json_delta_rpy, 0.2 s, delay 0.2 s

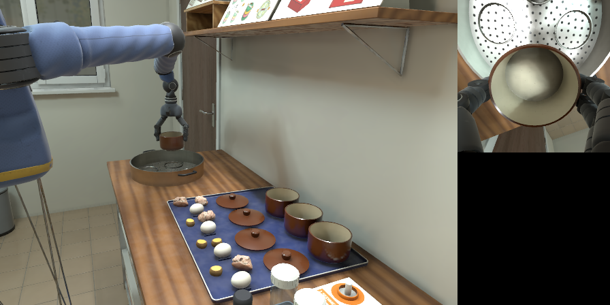R 842 265 159, 0 0 -100, -66 75 0, 117, tips 0 -70 177, 15 69 178, -15 69 179. Base. Camera -81 -1188 599, 64 71 -29, 74 -67 2

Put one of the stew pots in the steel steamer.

{"arm": {"position": {"x": 1.2, "y": -1.6, "z": -26.8}, "grip": 0.67}}
